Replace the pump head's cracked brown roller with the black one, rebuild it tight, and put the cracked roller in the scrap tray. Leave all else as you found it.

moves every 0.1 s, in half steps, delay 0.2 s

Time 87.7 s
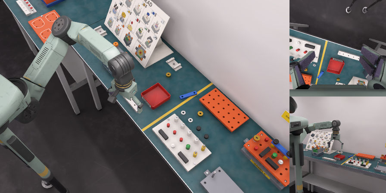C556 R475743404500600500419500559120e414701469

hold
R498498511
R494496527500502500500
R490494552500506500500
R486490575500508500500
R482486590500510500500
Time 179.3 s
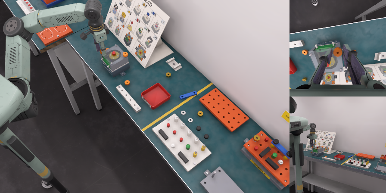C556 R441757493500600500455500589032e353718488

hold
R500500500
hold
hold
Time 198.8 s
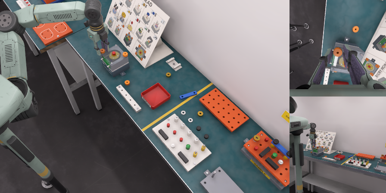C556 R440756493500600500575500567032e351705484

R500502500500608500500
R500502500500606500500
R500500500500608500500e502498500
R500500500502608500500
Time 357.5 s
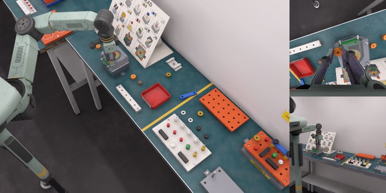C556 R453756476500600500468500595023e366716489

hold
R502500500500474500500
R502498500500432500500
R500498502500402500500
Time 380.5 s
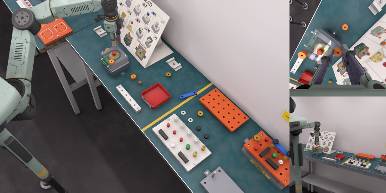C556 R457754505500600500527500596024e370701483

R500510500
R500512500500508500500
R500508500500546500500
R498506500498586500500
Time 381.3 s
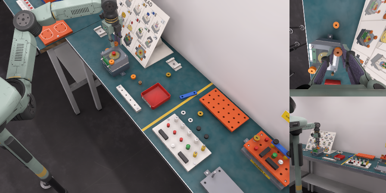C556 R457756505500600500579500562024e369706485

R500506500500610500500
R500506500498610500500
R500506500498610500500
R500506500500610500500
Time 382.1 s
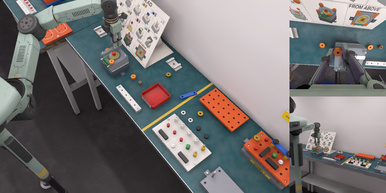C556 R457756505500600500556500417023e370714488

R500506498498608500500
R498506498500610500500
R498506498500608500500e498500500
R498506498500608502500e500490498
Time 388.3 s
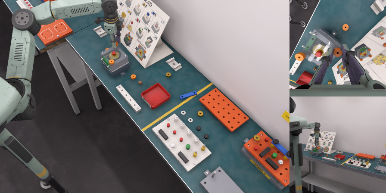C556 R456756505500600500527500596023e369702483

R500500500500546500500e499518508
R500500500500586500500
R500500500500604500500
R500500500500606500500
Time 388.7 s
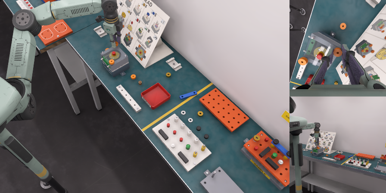C556 R456756505500600500550500587023e369704484

R500500498500606500500
R500500498500606500500
R500500498498606500500
R500500498498608500500
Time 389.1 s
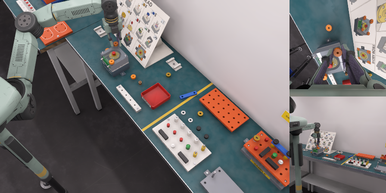C556 R457756505500600500597500524023e369709486

R498500498500606500500
R498500498500608500500
R498500498498608500500
R498500498498610500500
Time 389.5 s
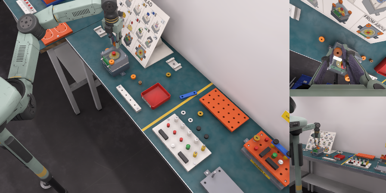C556 R457756505500600500584500446023e370713487

R498500498500608500500e500498500
R498500498500606500500
R498500500498606500500
R498500500500608500500e502504502
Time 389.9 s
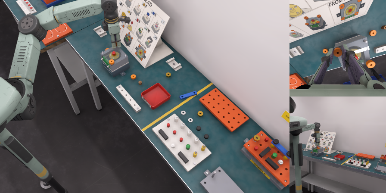C556 R457756505500600500517500401023e370715488

R498500500500606500500e497486496
R498500500500608500500
R498500500500608500500
R498500500500608500500e502506502
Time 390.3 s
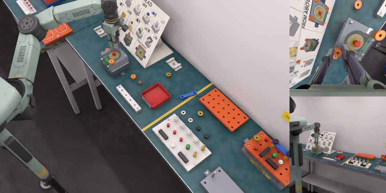C556 R457756505500600500440500420023e370715488

R498500500500610500500e497488496
R498500502500606500500
R498500502500606500500
R498500502500608500500
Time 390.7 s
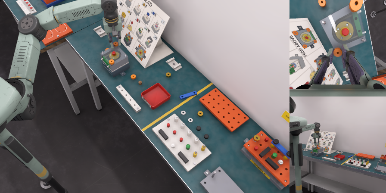C556 R457756505500600500401500490023e370715488

R498500502500608500500e500490498
R500500502500600500500
R500500502500560500500
hold
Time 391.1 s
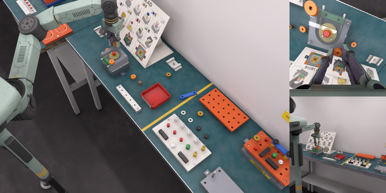C556 R457756505500600500425500566023e370716488

R500500502500502500500
hold
R500500502500500500510
R500500502500498500509
R500500500500498500500
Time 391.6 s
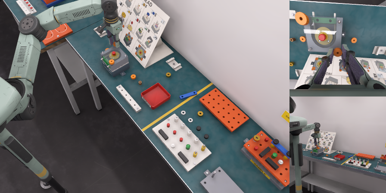C556 R457756505500600500438500578023e370716488

hold
R500500500500492500500
R500500500500454500500e497486496
R500500500500414500500
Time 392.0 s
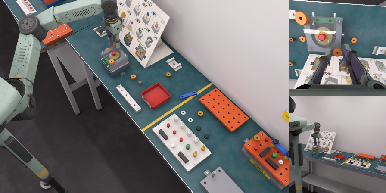C556 R456756505500600500437500578032e370716488

R500500500500396500500
R500500500500392500500
R500500500500392500500
R500498500500392500500
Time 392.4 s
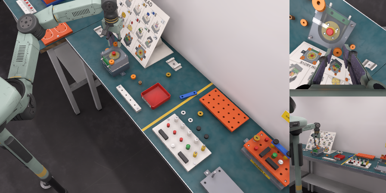C556 R456756505500600500406500535032e370713487

R500500500500392500500
R500500500500394500500
R500500500500392500500
R500500500500392500500e499486494
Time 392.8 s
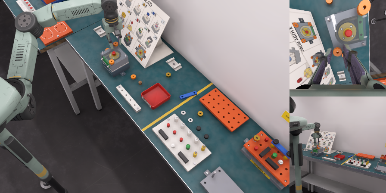C556 R457756505500600500411500455032e369708486

R500500500500392500500e500496498
R500500502500394500500
R500500500500394500500e500504502
R500498500500392500500e498506502
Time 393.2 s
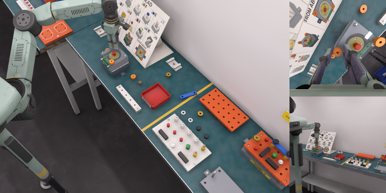C556 R457756505500600500473500404032e369705485

R500500500500392500500
R500500500500394500500e502502502
R500500500500394500500
R500502500500394500500e500496498
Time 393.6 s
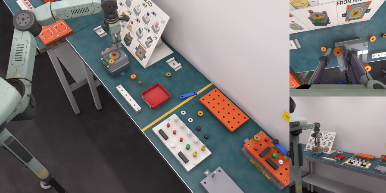C556 R457756505500600500552500414032e369704484

R500500500500390502500e500506502
R500498500500392500500
R500500500500394500500e502502502
R500500500500394500500e501510504
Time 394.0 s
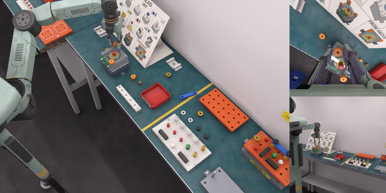C556 R457756505500600500598500480032e369705485

R500500500500392500500
R498500500500394500500e502502502
R500500500500394500500
R500502500500402500500
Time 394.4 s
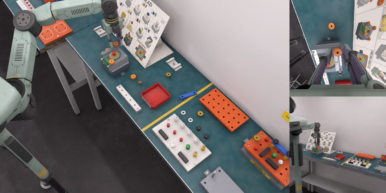C556 R457756505500600500582500558032e369705485

R500500500500440500500
R500498500498478500500
hold
hold
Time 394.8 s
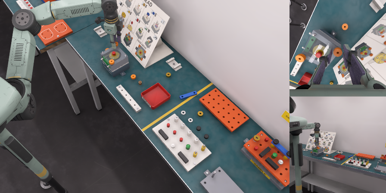C556 R457756505500600500528500596032e369703484

R500500498500502500482
hold
hold
hold
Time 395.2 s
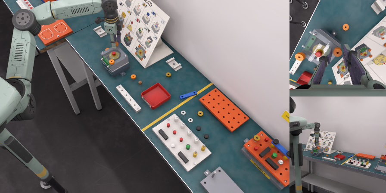C556 R457756505500600499527501596032e369703484

hold
hold
hold
hold
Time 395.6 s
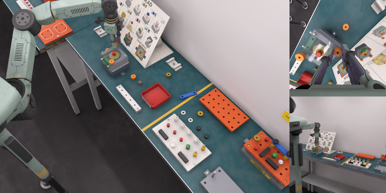C556 R457756505500600499527501596024e369703484

R500500500500506500500
R500500500500544500500e499516506
R500500500502586500500
R500500500500604500500
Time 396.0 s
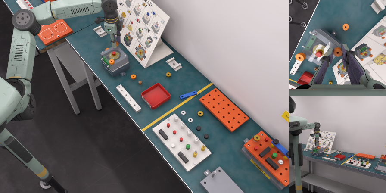C556 R457756505500600499529501596024e369704484

R500500500500606500500
R500500500500608498500
R500500500500606498500
R500500500500608500500
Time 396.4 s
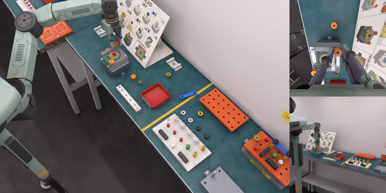C556 R457756505500600500586500551023e369708486

R500500500500606500500
R500500500500606500500
R500500500500606500500
R500500500500606500500
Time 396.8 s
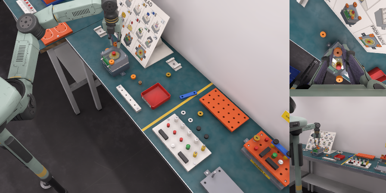C556 R457756505500600500596500473023e370713487

R500500498500606500500e498508502
R498500500498606500500e498494498
R498500500498606500500
R498500500500608500500
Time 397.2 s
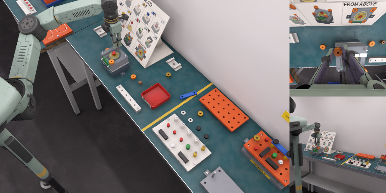C556 R457756505500600500546500411023e370715488

R498500498500608500500e498502500
R498500498500608500500e498492498
R498500500500606500500
R498500500500608500500
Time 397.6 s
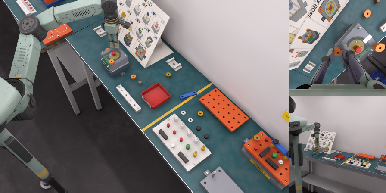C556 R457756505500600500466500406023e370716488

R498500500500608500500e500500500
R498500500500608500500e497486496
R498500500500608500500
R498500500500606500500
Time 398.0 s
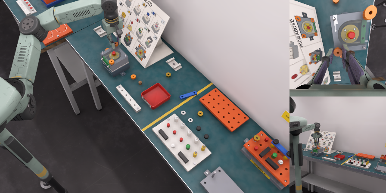C556 R457756505500600500408500460023e370716488

R498500500500606500500e500498500
R498500500500606500500e495488497
R498500500500600500500
R498500500500562500500
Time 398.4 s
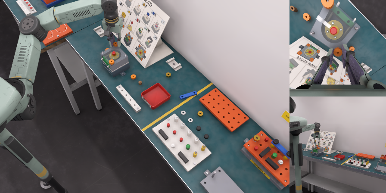C556 R457756505500600500408500540023e370716488

hold
hold
R498500500500500500500
hold
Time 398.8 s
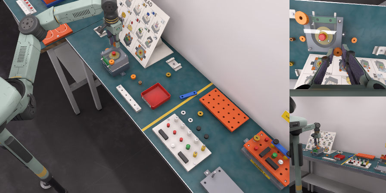C556 R457756505500600500437500578023e370716488

R498500500500500500510
R498500500500498500509
hold
hold
R502500500500492500500
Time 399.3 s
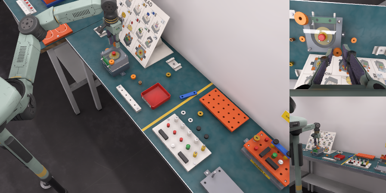C556 R456756505500600500437500578032e370716488

R502500500500454500500
R500500500500414500500
R500500500500398500500
R500500500500394500500
